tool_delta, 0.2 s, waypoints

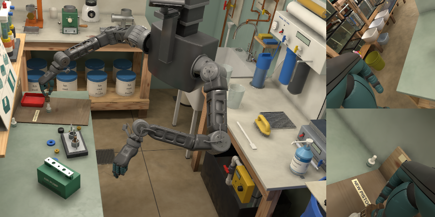R -537 1209 1904, 1 100 1, -81 1 -59, 2, tips 16 35 124, 17 59 125, 7 45 63, -10 43 56. L -51 1154 1233, 0 100 -1, 54 1 84, 16, tips 15 -25 124, 15 -69 126, 7 -43 74, -10 -40 66. Base. Camera 1342, 6 54 84, 99 -12 0

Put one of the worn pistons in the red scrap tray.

R404501519500499517499t501508497i501492497m500499500r500499500 L500499500500500500501t500500500i500500500m499500500r500500500 B500500500
